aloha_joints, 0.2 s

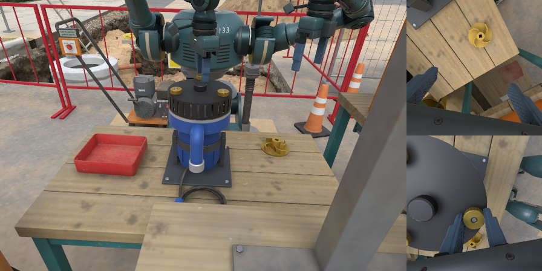R joints 149 7 -124 101 -32 69 129, 361 -2 997, 0 0 -100, -91 -41 0, 29. L joints 141 62 -109 108 -60 107 -89, 365 296 1051, 0 -1 -100, -69 72 -1, 110. Torso joints 264. Base. Camera 1110 24 1260, -85 -2 -53, -4 100 3
[2.453, 1.076, -1.909, 1.889, -1.040, 1.862, -1.558, 1.00, 2.593, 0.126, -2.165, 1.762, -0.561, 1.204, 2.252, 0.26, 0.264, 0.000, 0.000, 0.000]

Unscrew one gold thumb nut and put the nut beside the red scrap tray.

[2.452, 1.077, -1.910, 1.888, -1.041, 1.862, -1.560, 1.00, 2.499, 0.180, -2.059, 1.759, -0.681, 1.268, 1.857, 0.00, 0.264, 0.000, 0.000, 0.000]
